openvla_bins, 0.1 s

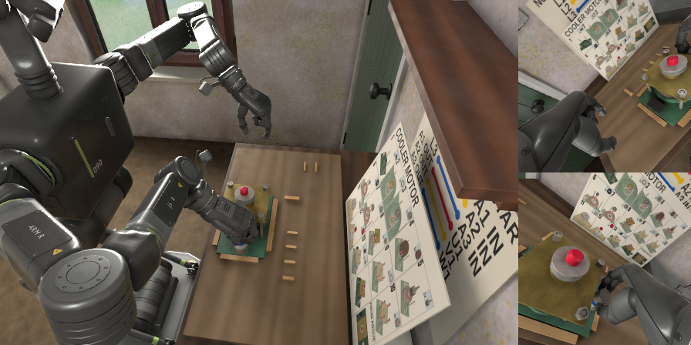R -47 152 798, 6 70 71, 97 12 -21, 20, tips 14 29 124, 24 65 125, 6 62 125, -10 43 56, -22 42 51. L -10 -113 938, 3 71 70, -92 -26 30, 28, tips 14 -17 124, 15 -77 125, 6 -43 74, -10 -40 66, -22 -39 60. Base. Camera 744, -3 -71 -70

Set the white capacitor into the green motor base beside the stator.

128 128 128 128 128 128 13 128 128 128 128 128 128 128 128 128 128 128 128 128 128 128 128 128 128 128 128 128 75 128 128 128 128 128 128 128 128 128 128 128 128 128 128 128 128 128 128
